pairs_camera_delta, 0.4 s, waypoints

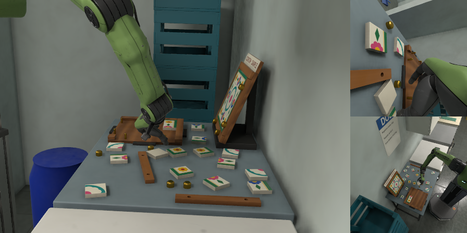R -61 72 1151, 38 59 71, -75 -25 61, 41, tips 15 9 124, 15 86 125, 7 43 74, -10 40 66. Base. Camera 1283, 3 -96 -27

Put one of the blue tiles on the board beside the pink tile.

position x=+0 y=+43 z=+3 rotation rx=+0.0 ry=+10.4 rz=-1.9 thumb thumb_x=+0 thumb_y=-1 thumb_z=+0 index index_x=+0 index_y=+0 index_z=+0 middle middle_x=+0 middle_y=+0 middle_z=-1 ring ring_x=+0 ring_y=+0 ring_z=-1 | base forward=+0 left=+0 turn_left=+0.0
